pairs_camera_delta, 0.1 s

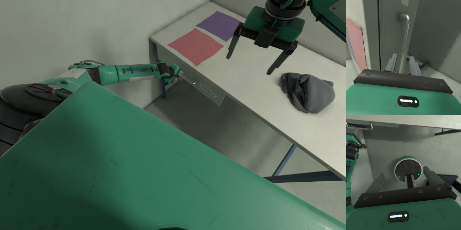R 222 -155 411, 0 45 89, 85 47 -24, 110. L 46 -267 959, 51 -11 85, -52 75 41, 36. Base. Head 32 63. Camera 1474, 0 -45 -89

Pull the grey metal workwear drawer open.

R: position x=+0 y=+0 z=+0 rotation rx=+0.1 ry=+0.0 rz=+0.0 | L: position x=+10 y=-2 z=+15 | base forward=+0 left=+0 turn_left=+0.0
